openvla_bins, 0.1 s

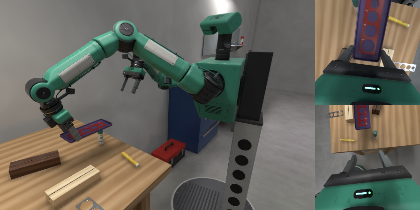R -154 -78 948, -33 93 -18, -83 -19 52, 70. L -339 113 721, 22 78 59, 78 22 -58, 84. Camera 505, 1 -94 -34

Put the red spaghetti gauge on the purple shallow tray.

128 128 128 128 128 128 162 117 135 114 128 132 128 163
